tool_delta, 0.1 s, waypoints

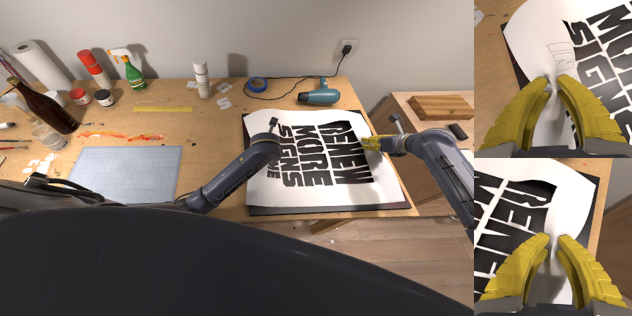R 554 641 464, -13 79 60, 98 0 22, 13. L 117 641 445, 15 79 60, 97 1 -25, 15. Head 15 59. Camera 709, 0 86 52, 100 0 0

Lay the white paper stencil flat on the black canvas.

R479504525499500500498 L476504526499500500498 E502499
